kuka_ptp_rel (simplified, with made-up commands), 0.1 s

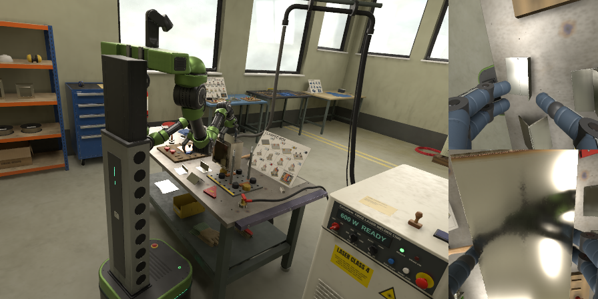R joints -22 28 97 -21 -91 -152, 625 -40 1007, -1 0 -100, -98 22 1, 96, tips 0 -56 145, 12 57 147, -12 57 147. L joints -9 0 116 7 -94 164, 445 161 891, -26 13 -96, 85 -43 -29, 30, tips 0 24 146, 12 -23 147, -12 -23 147. Torso joints 639. Base. Camera -761 -1147 1617, 72 59 -36, 66 -74 10

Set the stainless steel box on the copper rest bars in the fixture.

R: PTP_REL {A1 1.16, A2 -0.78, A3 1.04, A4 0.66, A5 0.07, A6 -0.97}
R: GRIP(81.3)
L: GRIP(30.3)
